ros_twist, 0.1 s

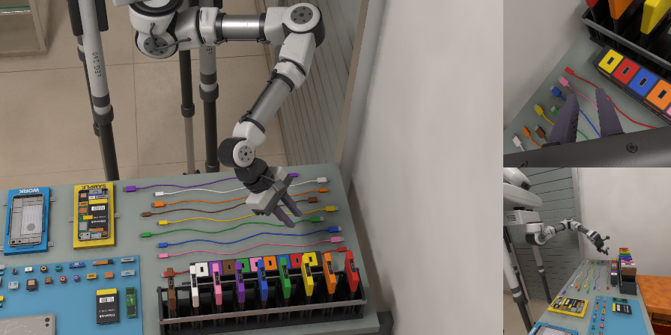R 735 183 142, 39 50 -77, 64 -75 -17, 23. Base. Camera 1721 -283 1624, -60 22 -77, 31 95 3

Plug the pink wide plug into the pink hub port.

twist: {linear: {x: -0.005, y: 0.158, z: -0.147}, angular: {x: 0.40, y: -0.50, z: 1.27}}
gripper: {position: 0.023}
cmd_vel: {linear: {x: 0.000, y: 0.000}, angular: {z: 0.00}}
